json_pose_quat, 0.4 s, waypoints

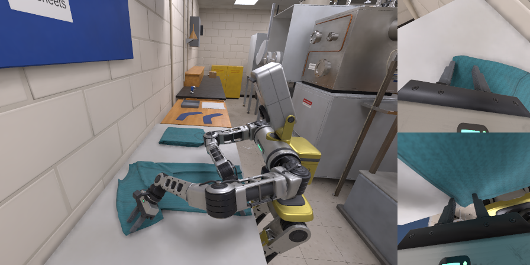R 181 146 867, -46 11 -88, -23 -97 0, 40. L 640 271 868, 55 40 -73, 59 -81 0, 41. Base. Camera 365 761 1501, 4 -91 -41, -100 -6 4
{"right": {"position": [0.181, 0.146, 0.867], "rotation": [0.029, -0.964, 0.110, 0.241], "gripper": 0.040}, "left": {"position": [0.640, 0.271, 0.868], "rotation": [0.114, -0.885, -0.289, -0.348], "gripper": 0.041}, "base": [0.000, 0.000, 0.000]}

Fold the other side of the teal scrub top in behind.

{"right": {"position": [0.181, 0.146, 0.865], "rotation": [0.029, -0.963, 0.115, 0.241], "gripper": 0.043}, "left": {"position": [0.640, 0.271, 0.866], "rotation": [0.113, -0.885, -0.289, -0.346]}}
